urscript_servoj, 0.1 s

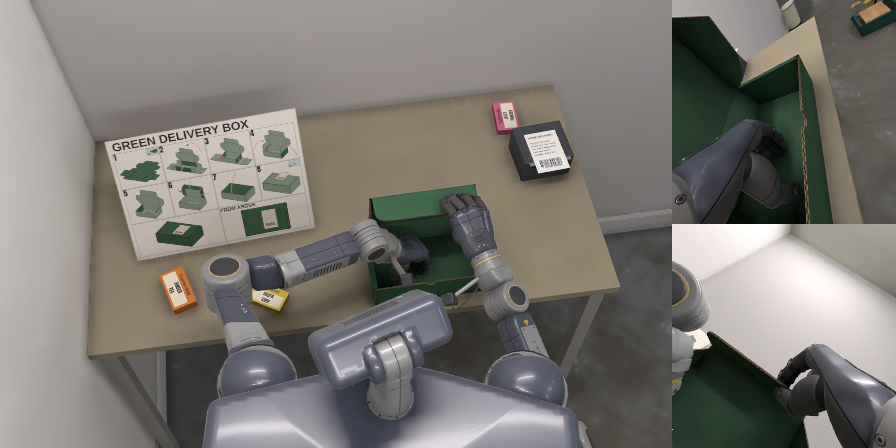R joints 75 25 -90 105 -36 5 58, 561 -113 1038, 86 36 -35, 29 21 93, 0, tips 17 40 123, 21 53 124, 8 52 125, -12 49 122, -27 52 109. L joints 17 69 -96 75 67 -48 8, 515 -37 820, -6 8 -99, -59 80 10, 52, tips 15 -13 124, 21 -81 125, 4 -80 125, -13 -81 122, -27 -83 109. Torso joints 570. Base. Camera -439 0 2539, 53 6 -84, 5 -100 -5
servoj([1.3176, 0.4331, -1.5757, 1.8386, -0.6250, 0.0839, 1.0098]) # right
rq_move(255) # right
set_thumb([0.017, 0.040, 0.123]) # right
set_index([0.021, 0.053, 0.124]) # right
set_middle([0.008, 0.052, 0.125]) # right
set_ring([-0.012, 0.049, 0.122]) # right
set_little([-0.027, 0.052, 0.109]) # right
servoj([0.3041, 1.2058, -1.6684, 1.3038, 1.1663, -0.8458, 0.1440]) # left
rq_move(118) # left
set_thumb([0.015, -0.013, 0.124]) # left
set_index([0.021, -0.081, 0.125]) # left
set_middle([0.004, -0.080, 0.125]) # left
set_ring([-0.013, -0.081, 0.122]) # left
set_little([-0.027, -0.083, 0.109]) # left
set_torso([0.570])
set_base([0.000, 0.000, 0.0000])

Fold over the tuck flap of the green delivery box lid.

servoj([1.3322, 0.4289, -1.5943, 1.8207, -0.6220, 0.0949, 1.0121]) # right
set_thumb([0.017, 0.042, 0.122]) # right
set_index([0.021, 0.052, 0.124]) # right
set_little([-0.027, 0.053, 0.109]) # right
servoj([0.2871, 1.2025, -1.6789, 1.2792, 1.1756, -0.8654, 0.1362]) # left
rq_move(116) # left
set_thumb([0.015, -0.014, 0.124]) # left
set_index([0.022, -0.080, 0.126]) # left
set_little([-0.027, -0.084, 0.110]) # left
set_torso([0.569])
